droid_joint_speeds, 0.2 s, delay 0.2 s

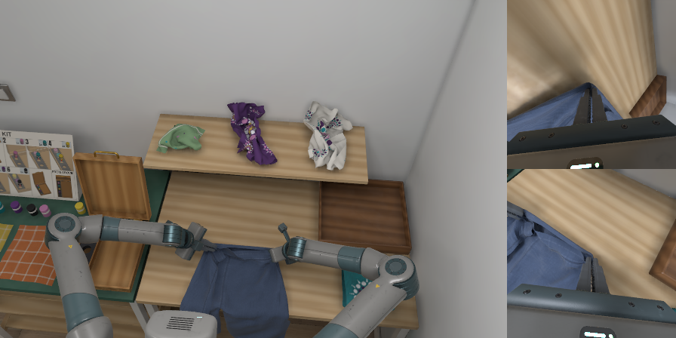R joints 105 48 -122 119 -116 44 -123, 629 -189 84, 43 29 -86, 45 -89 -7, 4. L joints 101 35 -118 115 66 -39 149, 630 61 84, 36 -42 -84, 74 -42 53, 5. Torso joints 641. Base. Camera -268 -207 1637, 64 7 -76, 10 -100 -1

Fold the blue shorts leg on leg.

[-0.19, -0.20, 0.08, -0.46, -0.25, -0.09, 0.13, 1.00, -0.13, -0.20, -0.01, -0.46, -0.24, 0.10, 0.02, 1.00, -0.004, 0.000, 0.000, 0.00]
